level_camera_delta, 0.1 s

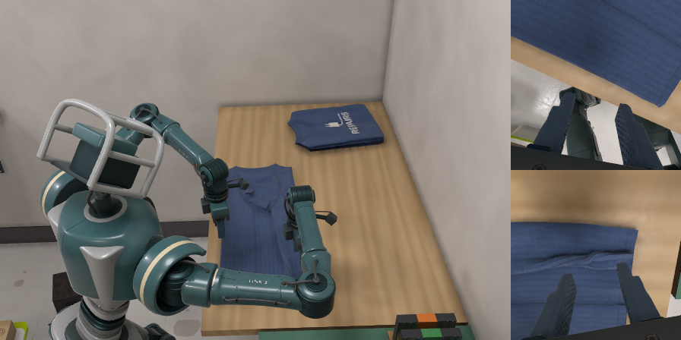R 87 1142 1127, 0 100 0, 22 0 -97, 42. L -143 1117 1216, 0 100 1, 23 1 -97, 42. Base. Camera 2079, -2 60 80, 100 3 0

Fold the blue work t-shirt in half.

R499521487499508501500 L503521463499508501500 B500500500
